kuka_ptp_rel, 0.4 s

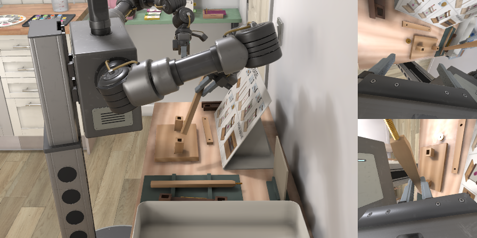R joints 111 21 -107 109 -43 52 -70, 364 -32 219, -61 35 -71, 77 6 -63, 18. L joints 109 65 -98 129 -56 35 153, 375 233 206, -17 -62 -77, -19 -74 64, 110. Torso joints 655. Base. Camera -36 -1347 840, 21 86 -47, 97 -25 -3

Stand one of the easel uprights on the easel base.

R: PTP_REL {A1 1.25, A2 -6.39, A3 -2.83, A4 -7.75, A5 6.07, A6 10.14, A7 -29.79}
R: GRIP(0.0)
